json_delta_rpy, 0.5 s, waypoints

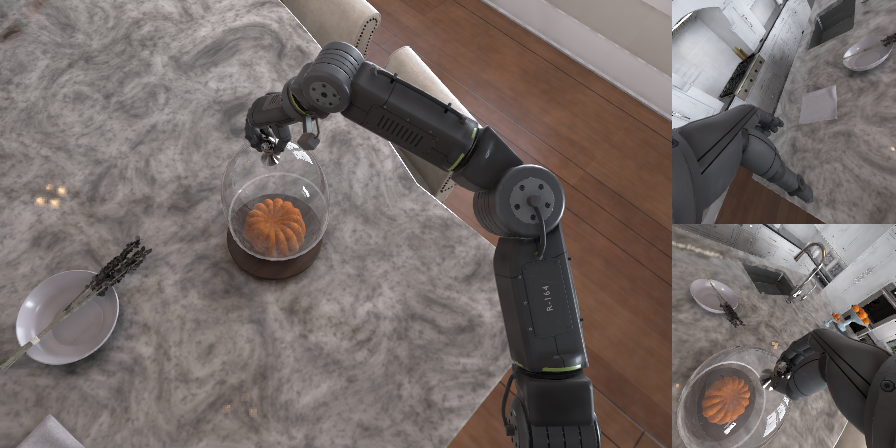R 474 -634 359, -1 1 -100, 95 -33 -1, 13, tips 13 28 104, 18 55 105, 4 53 105, -10 49 102, -23 50 92. L 526 -35 358, 0 0 -100, -100 0 0, 81, tips 13 10 103, 18 -89 104, 3 -90 105, -11 -90 102, -24 -88 86. Camera 407 -148 1009, -5 -47 -88, -100 0 6

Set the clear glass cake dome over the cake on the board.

{"right": {"position": {"x": 6.0, "y": -17.2, "z": 3.1}, "rotation": {"roll": -0.8, "pitch": -0.4, "yaw": -2.1}, "grip": 0.00, "thumb": {"thumb_x": 1.0, "thumb_y": 16.3, "thumb_z": -6.1}, "index": {"index_x": -0.9, "index_y": -11.7, "index_z": -3.8}, "middle": {"middle_x": 0.5, "middle_y": -7.8, "middle_z": -3.6}, "ring": {"ring_x": 0.0, "ring_y": 0.7, "ring_z": 0.0}, "little": {"little_x": 0.0, "little_y": 0.2, "little_z": 0.0}}, "left": {"position": {"x": -0.9, "y": 0.8, "z": 0.4}, "rotation": {"roll": -0.1, "pitch": 0.0, "yaw": 0.0}}}
